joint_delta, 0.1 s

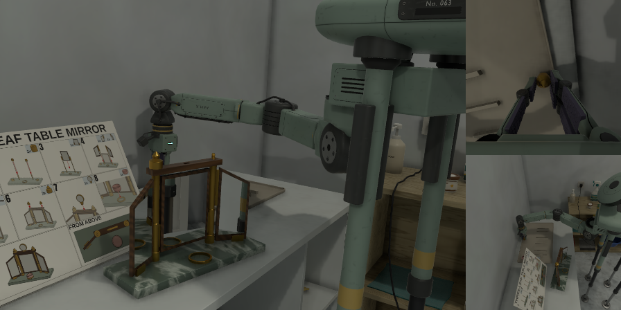R joints 27 92 -87 65 -90 93 -54, 869 60 42, 0 0 -100, 100 2 0, 25. Torso joints 615. Base. Camera -332 839 428, 73 -65 -21, -66 -75 5

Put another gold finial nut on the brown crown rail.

R497523505508515536452490 B500500500
